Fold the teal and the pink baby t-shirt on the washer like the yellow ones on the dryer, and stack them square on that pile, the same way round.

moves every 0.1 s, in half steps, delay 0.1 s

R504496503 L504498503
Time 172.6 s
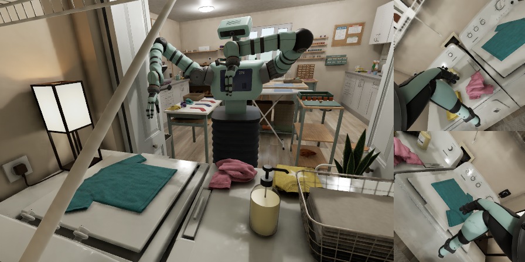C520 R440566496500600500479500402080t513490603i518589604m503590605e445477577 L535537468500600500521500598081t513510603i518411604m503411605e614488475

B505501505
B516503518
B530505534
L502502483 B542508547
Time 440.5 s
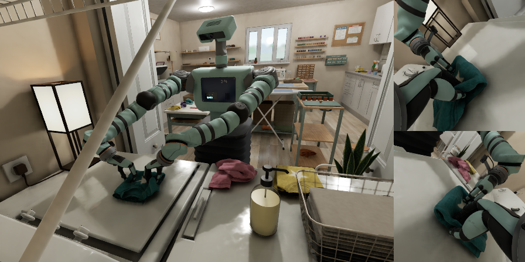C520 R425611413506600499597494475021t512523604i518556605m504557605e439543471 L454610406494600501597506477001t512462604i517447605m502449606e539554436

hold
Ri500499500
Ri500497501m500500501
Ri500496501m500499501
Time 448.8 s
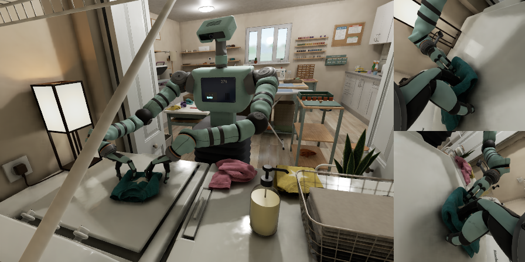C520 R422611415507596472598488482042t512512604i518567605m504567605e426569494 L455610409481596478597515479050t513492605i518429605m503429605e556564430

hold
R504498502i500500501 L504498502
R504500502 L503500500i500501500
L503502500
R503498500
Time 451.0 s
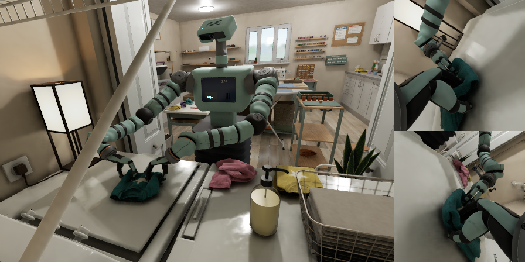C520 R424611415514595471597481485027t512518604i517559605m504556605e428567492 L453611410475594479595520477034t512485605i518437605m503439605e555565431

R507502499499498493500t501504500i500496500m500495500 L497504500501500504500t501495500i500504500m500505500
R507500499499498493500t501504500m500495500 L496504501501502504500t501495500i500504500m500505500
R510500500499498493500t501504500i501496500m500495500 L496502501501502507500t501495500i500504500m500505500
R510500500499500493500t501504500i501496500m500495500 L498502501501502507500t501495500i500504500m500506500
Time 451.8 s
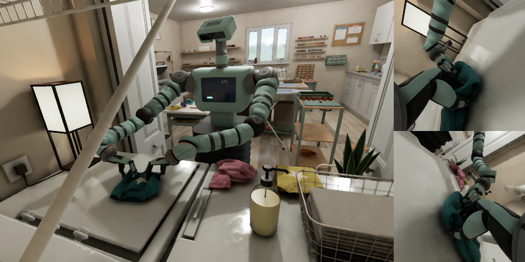C520 R426611414522593470595473487010t511525604i518550605m504545605e429567490 L450611410466592481592529476014t513475605i517447605m503451606e555568433

R506500501500500500500t501506500i500497501m500494500 L496502501t500493500i500506500m500507499
Rt501507499i500495500 L497500503t501493500i500506500m500507499
Rt501503499i500493499m500497498 Lt501491499i500507500m500508499
R503502500i500493499m500498498 L500504500t501496499i500507499
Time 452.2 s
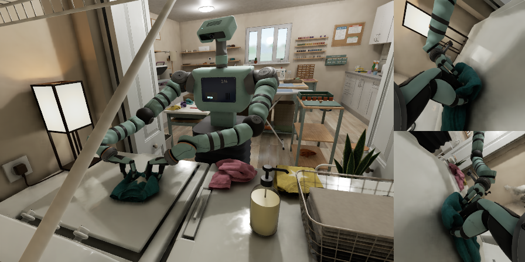C520 R427611414523592470595472487006t511526606i518547606m503542607e429567490 L449610410465592481592530475006t512473606i517453606m503456607e554568434

Rt502510498i500495499m501495498 Lt501492498i500505499m501504498
Rt503519495i499490496m501492497 L502506499t502482495i499510497m501507496
Rt504528490i498485493m501489495 Lt503472490i499515494m501510494
Rt504531487i498484491m501488493 Lt504467486i498519491m501512493
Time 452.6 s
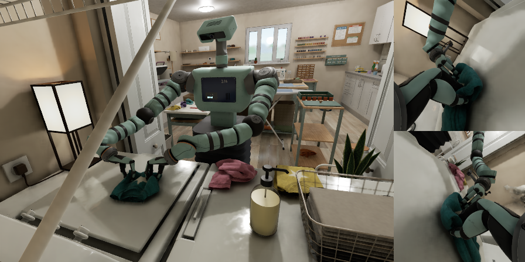C520 R427611414523592470595472487005t511525606i518543606m504541607e429567489 L449610410465592481592530475004t512473606i517455606m503457607e554568434

Rt504532487i498486492
Lt504468486m503512493
Lm501513493
hold
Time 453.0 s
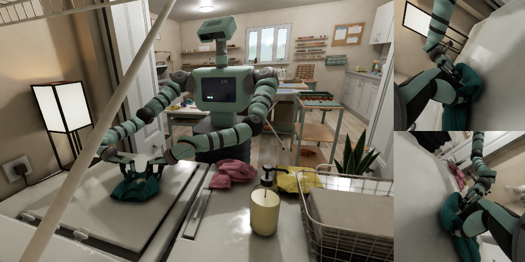C520 R427611414523592470595472487003t511526605i517542605m503542607e429567489 L449610410465592481592530475002t513471606i519457606m504457607e554568434

Ri499484493
hold
hold
R503496503t505531487 L504500502
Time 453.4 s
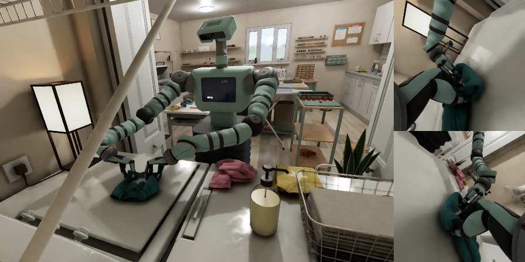C520 R427611414523592470595472487003t511526605i518542605m503542607e429567489 L449610410465592481592530475001t512471606i519457606m501458607e554568434

R503490503 L504494502
R504484505 L503488503
R505478506 L504482505
R505474506 L505476506
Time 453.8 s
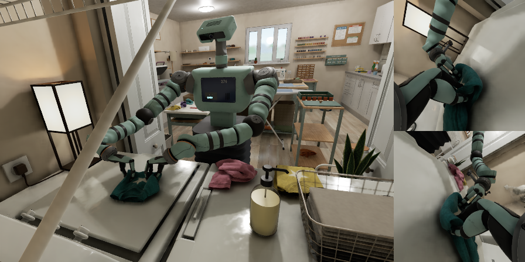C520 R427610414523593470595472487003t511526605i518542605m503542607e428568491 L449609410465592481592530475000t512470606i519457606m501458607e554567433

R505472506 L506474508
R505470506 L505472506
R504468505 L503470507
R502470506 L503472507
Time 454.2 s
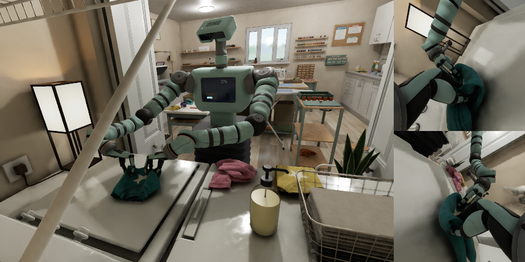C520 R427604415523593470595472487003t511526605i518542605m503542607e427568493 L449605411465592481592530475000t512470606i519457606m501458607e556566431

R503472507 L504474505
R505474506 L504474505
R504476505 L504476505
R504480505 L504480505
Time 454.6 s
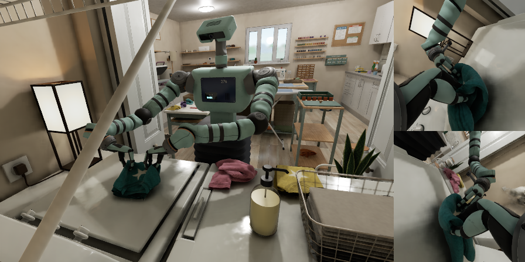C520 R427599416523593470595473487003t511526605i518542605m503542607e425568495 L449599412465592481592530475000t512470606i519457606m501458607e557563430

R504484505 L504484505
R503490503
L504494502
hold
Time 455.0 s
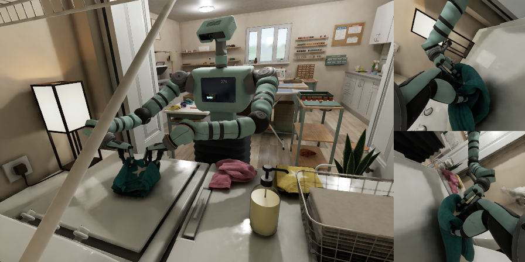C520 R427596417523593470595472487003t511526605i518542605m503542607e424567496 L449597413465592481592530475000t512470606i519457606m501458607e557562429

R504496502
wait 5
Lt503470487i497517492
Lt502483494i498505498m502502498
L504498502t500509500i500482502m501481501
Lt500528499i500468500m500467500
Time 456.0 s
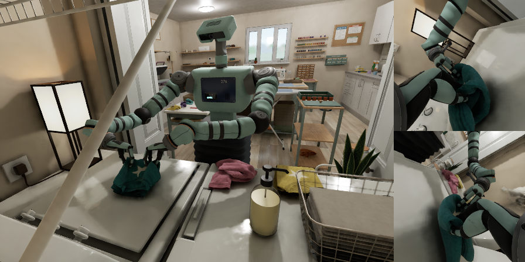C520 R427596417523593470595472487003t511526605i518542605m503542607e424567496 L449597413465592481592530475001t513470606i518455606m502456607e557562429

Lt500533498i500471499m501470498
Lt500523498i499479497m502483497
Lm502491498
Lt500502500
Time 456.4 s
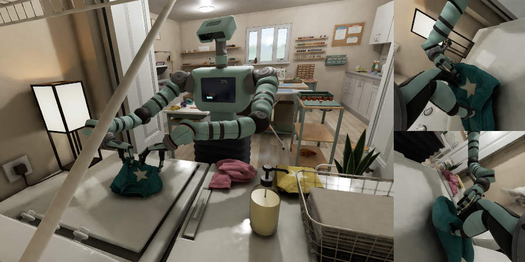C520 R427596417523593470595472487003t511526605i518542605m503542607e424567496 L450597413465592481592530475062t513499604i518424605m503425605e557562429

Li500499500m500497500
L504498502
hold
L507498499
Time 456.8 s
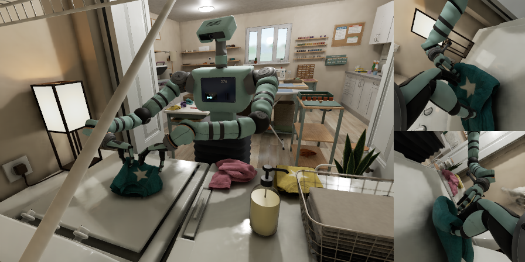C520 R427596417523593470595472487003t511526605i518542605m503542607e424567496 L450597413465592481592530475066t513500605i517421605m503421605e557563429

L510498500
L511498501
L513498500
L514498499503500503500
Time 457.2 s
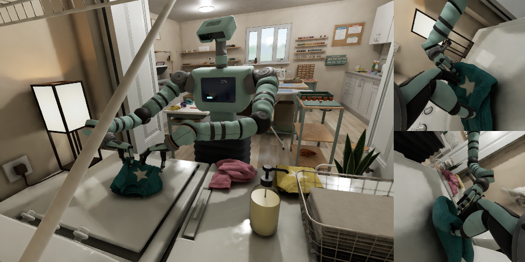C520 R427596417523593470595472487003t511526605i518542605m503542607e424567496 L451597412465592481592530475066t513500605i517421605m503421605e559563428

L517496499505502506500
L520496499506502508500
L524496498508502509500
L528496500508502509500
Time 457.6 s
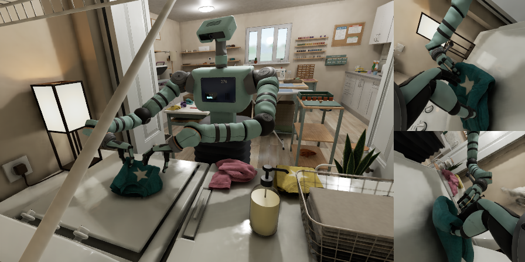C520 R427596417523593470595472487003t511526605i518542605m503542607e424567496 L454597412461591485591535476066t513500605i517421605m503421605e562565428

L528494500506504508500
L528494500506504508500
L530494499506502508500
L530494502508502507500
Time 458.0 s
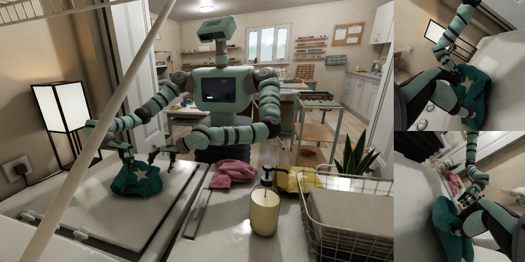C520 R427596417523593470595472487003t511526605i518542605m503542607e424567496 L460596412455589490588542476066t513500605i517421605m503421605e569568428

L527494502507502505500
L523494500504502505500
L520496499504500505500
L512496503
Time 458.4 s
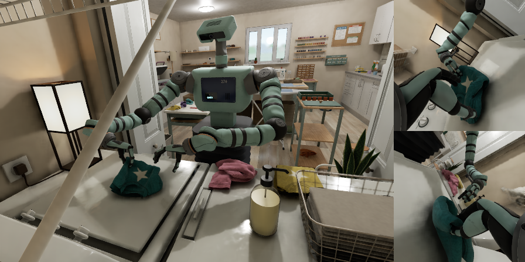C520 R427596417523593470595472487003t511526605i518542605m503542607e424567496 L465596411452587494586546476066t513500605i517421605m503421605e575570428

hold
hold
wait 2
R503500503 L508496501500498497500
R503504503500500503500 L515494503502494496500
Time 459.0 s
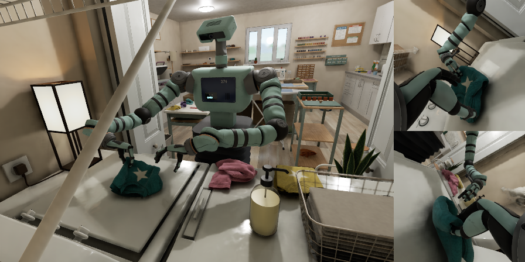C520 R427596417523593470595472487003t511526605i518542605m503542607e424567496 L466596411451587495585547477066t513500605i517421605m503421605e576571428

R501508504 L519492505501492494500
R501510504500500503500 L521492504501490492500
R501512504501500504500 L524492504501490492500
R501512504 L525492506502488490500e521482488
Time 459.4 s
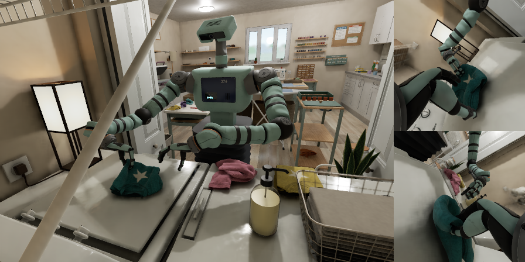C520 R427599417521593470596474487003t511526606i518541605m503542607e424568496 L470595412456590493589542483066t513500605i517421605m503421605e580569427

R501514504501500504500 L528492506501486489500
R502516506501500504500 L529490505501486489500
R502516506501500504500 L529490505501486489500
R501516504501500504500 L529492505501486489500
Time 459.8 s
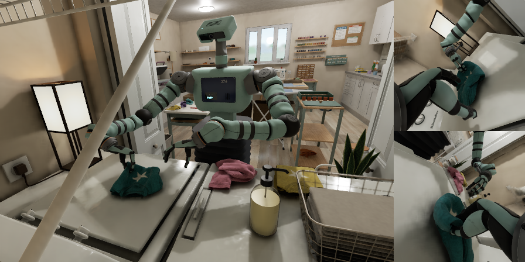C520 R427603418518594471596477487003t511526606i518541605m503542607e425570497 L476594412465593489593535493066t513500605i517421605m503421605e585566425

R501514504501500504500 L528492506504486489500
R499514506501500504500 L525492506502488490500
R499512506501500504500 L524492504502488490500
R501510504501500504500 L522492502501490492500
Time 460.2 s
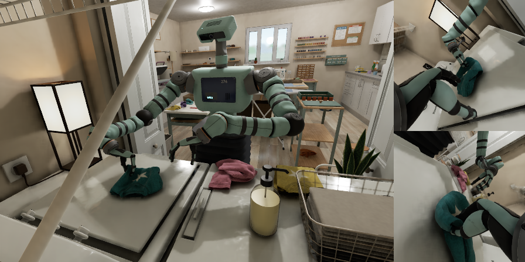C520 R426607418516595472597480487003t511526606i518541605m503542607e426571497 L482593413473596488596527504066t513500605i517421605m503421605e588565424

R501508504 L518494503499492493500
R503508503500500503500 L514494504501492494500
L510494502
L504496502
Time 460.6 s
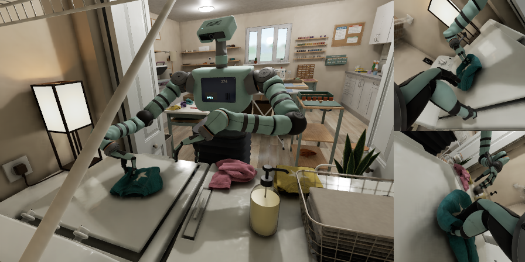C520 R426610419513595472598482487003t511526606i518541605m503542607e426572497 L485592413479597487597523510066t513500605i517421605m503421605e590564424

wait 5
L500498503
hold
hold
hold
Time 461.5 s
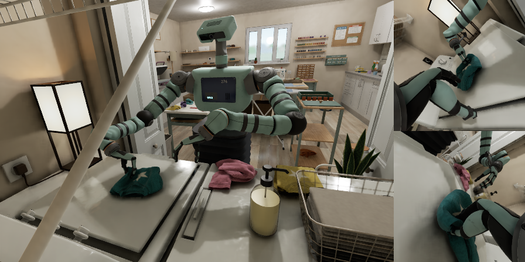C520 R426610419513595472598482487003t511526606i518541605m503542607e426572497 L485592413479597487597523510066t513500605i517421605m503421605e590564424

R500496503t504528489i498489494m502490494
Rt503513495i499503499m501503498
R498496504t502495499i500516501m500515499
R498498504t501488499i499520501m501520499
R497496503t501484499i498520499m501518498
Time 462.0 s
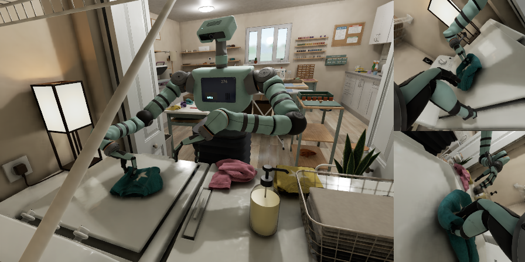C520 R425609419513595472598482487007t512528604i519547605m503548606e426572498 L485592413479597487597523510066t513500605i517421605m503421605e590564424

R497496503t500490500i498511499m501510499
R495494504t500496500i499504500
R494494505
R494494505
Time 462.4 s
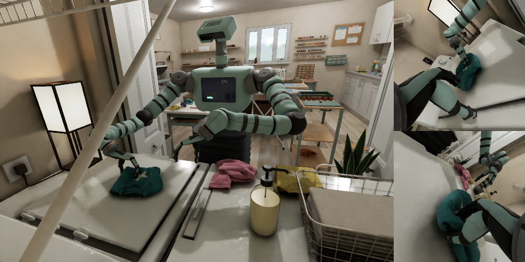C520 R424609419513595472598482487038t512514604i517565605m503564605e425571497 L485592413479597487597523510066t513500605i517421605m503421605e590564424

R493492503t500501500
R489486506
R488478507
R489472506
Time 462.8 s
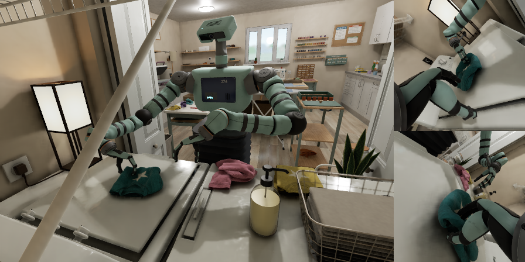C520 R422608420513595472598482487037t513514604i518565606m503565605e424570497 L485592413479597487597523510066t513500605i517421605m503421605e590564424

R492468506500504500500
R498468507504516502500
R504468505507526502500
R508468504508532501500
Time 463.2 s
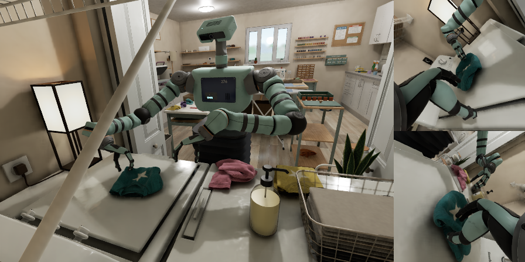C520 R420602421511595472597483482037t513515604i518565606m503565605e422569500 L485592413479597487597523510066t513500605i517421605m503421605e590564424

R509472505507532499500
R511472504506530501500
R511472501507528502500
R514476502507526502500
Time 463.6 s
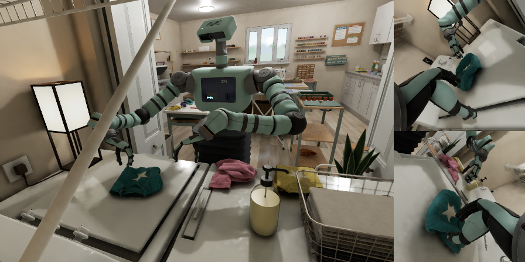C520 R421596422504597476590486458037t513515604i518565606m503565605e419571506 L485592413479597487597523510066t513500605i517421605m503421605e590564424

R516476500506524501500
R514478502506522501500
R514480502504520502500
R514482502503518500500
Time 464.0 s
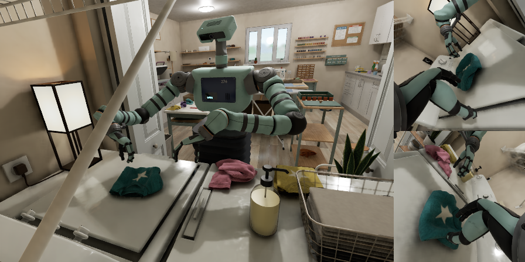C520 R423592422499598481580490442037t513515604i518565606m503565605e418571509 L485592413479597487597523510066t513500605i517421605m503421605e590564424

R514484502503514500500
hold
R504494502500502500500
hold
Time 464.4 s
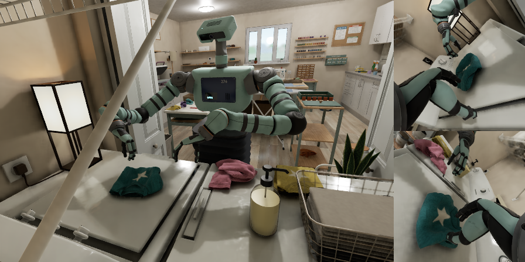C520 R425589422496598483574491433037t513515604i518565606m503565605e417571511 L485592413479597487597523510066t513500605i517421605m503421605e590564424

hold
R505496493499506498500t500502500i500498499m500498500
R509496485500512497500t500505500i500495499m500499500
R511496481500516497500t500501500i500498500m500499500
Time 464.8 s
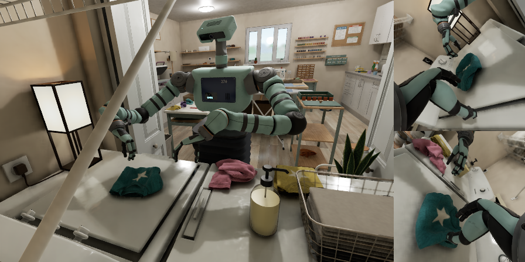C520 R426589421496598483572491432036t513515604i518564606m503564605e417571511 L485592413479597487597523510066t513500605i517421605m503421605e590564424

R512498477500520497500t500505499i500497500m500499500
R513498474500524497500t500499500i500501500
R513496472499526496500i500501500
R516496469499528496500e519510479
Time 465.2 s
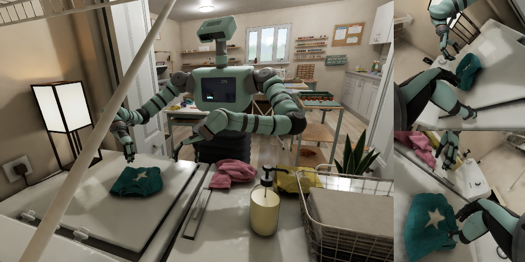C520 R428589416496599484561490422030t513519604i518561605m503563605e419572508 L485592413479597487597523510066t513500605i517421605m503421605e590564424

R517496466499530496500e522510477
R517496466499532496500
R517496466499534496500
R515500465499532496500
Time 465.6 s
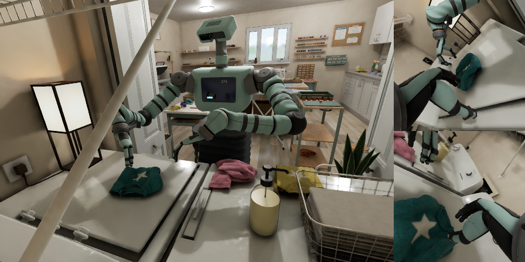C520 R431589408497599485541488410033t513517604i518562605m503562605e423573503 L485592413479597487597523510066t513500605i517421605m503421605e590563424

R515504465499528496500
R517512466499526496500
R515518468499526496500
R513522469499524496500
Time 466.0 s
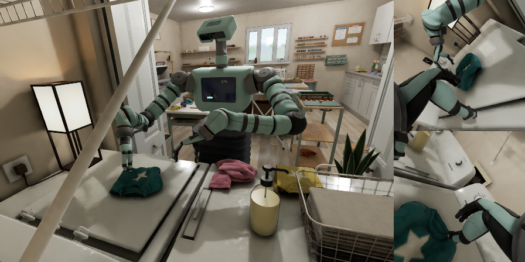C520 R434591400497599486520487403033t513517604i518562605m503562605e428574498 L485592413479597487597523510066t513500605i517421605m503421605e590563424

R513528472499522496500
R511528476499520496500
R511524478500518497500
R509520483499516498500
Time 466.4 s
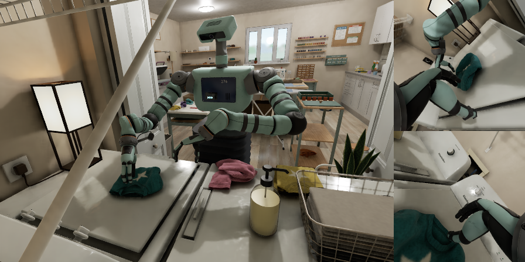C520 R436598393499599486502486401033t513517604i518562605m503562605e433576493 L485592413479597487597523510066t513500605i517421605m503421605e590563424

R507516487499512498500
R505510493
R503500500500502500500
hold
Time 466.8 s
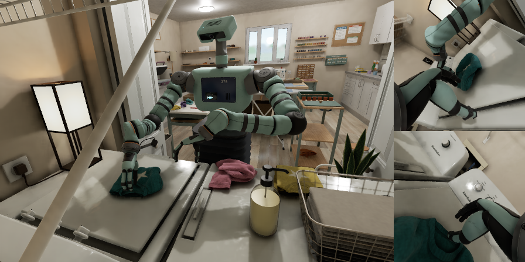C520 R438602390499599486493486401033t513517604i518562605m503562605e437576491 L485592413479597487597523510066t513500605i517421605m503421605e590563424

hold
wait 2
R498496501
hold
hold
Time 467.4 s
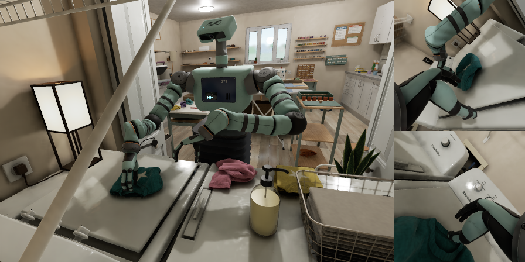C520 R438602390499599486493486401033t513517604i518562605m503562605e437576491 L485592413479597487597523510066t513500605i517421605m503421605e590563424

hold
R501502504
R501510504503502500500
R499514506504502499500
R499516506504500499500
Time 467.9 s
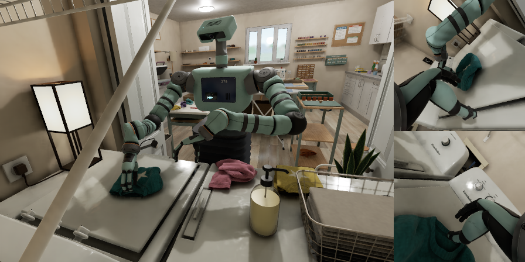C520 R437603390499599487492487401033t513517604i518562605m503562605e437577491 L485592413479597487597523510066t513500605i517421605m503421605e590563424

R501516504506500501500
R501516504506500501500
R501514504504500499500
R501510504
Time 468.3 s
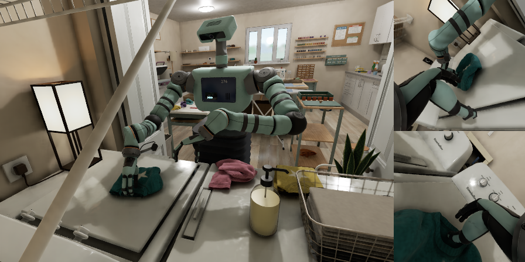C520 R437607391499600491492491401033t513517604i518562605m503562605e438577491 L485592413479597487597523510066t513500605i517421605m503421605e590563424

R500504503
hold
hold
hold
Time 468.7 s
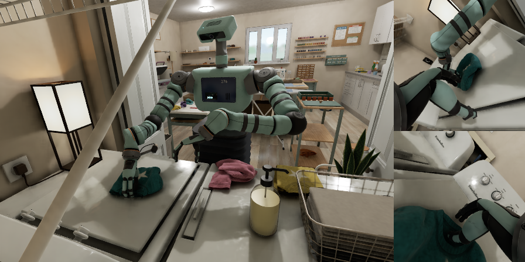C520 R437609391500600492492492401033t513517604i518562605m503562605e438577491 L485592413479597487597523510066t513500605i517421605m503421605e590563424

hold
R501498502
R501502502
R503502503
R503502503
R501500502
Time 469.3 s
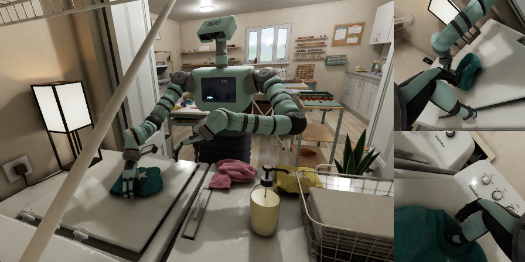C520 R437610391500600492492492401033t513517604i518562605m503562605e438577491 L485592413479597487597523510066t513500605i517421605m503421605e590563424

R501500502
R501502502
R500502503
R500502503
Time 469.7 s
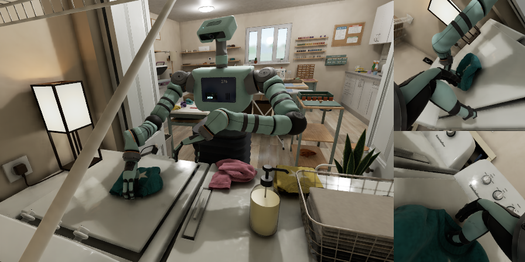C520 R437611391500600492492492401033t512517604i518562605m503562605e438577491 L485592413479597487597523510066t513500605i517421605m503421605e590563424

hold
Rt500499500
hold
Rt501498501
hold
Rt500504500i500495500m500496500
Rt500505500
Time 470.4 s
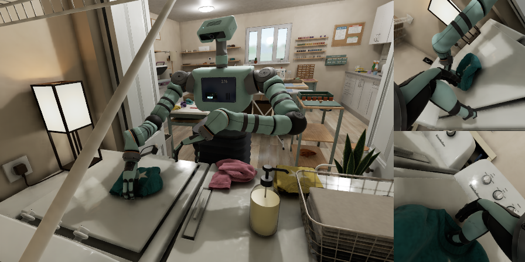C520 R437611391500600492492492401033t513517605i518562605m503562605e438577491 L485592413479597487597523510066t513500605i517421605m503421605e590563424

Rt500505500i500495500m500496500
Rt500504500i500495500m500496500
Rt500504500i500495500m500496500
Rt500505500i500495500m500496500
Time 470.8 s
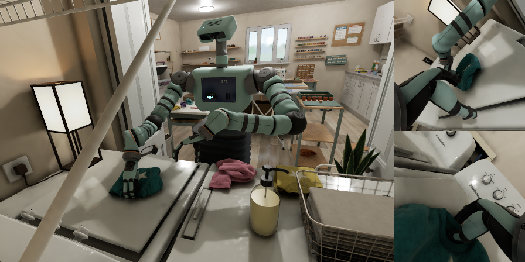C520 R437611391500600492492492401022t512521605i518555605m503557605e438577491 L485592413479597487597523510066t513500605i517421605m503421605e590563424

Ri500495500m500496500
Rt500505500i500495500m500496500
Rt501505500i500495500m500496500
Rt501505500i500495500m500496500
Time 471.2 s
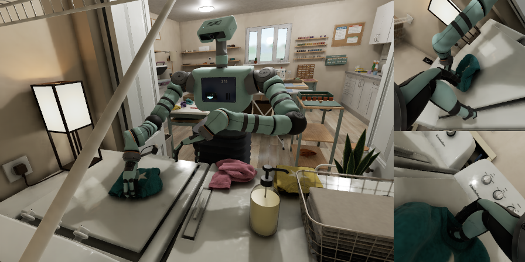C520 R437611391500600492492492401012t512526605i518549605m504552605e438577491 L485592413479597487597523510066t513500605i517421605m503421605e590563424

Rt500505500i500494500m500496500
Rt500505500i500494500m500496501
Rt500506500i500493499m500495500
Rt500506500i500494498m500495500
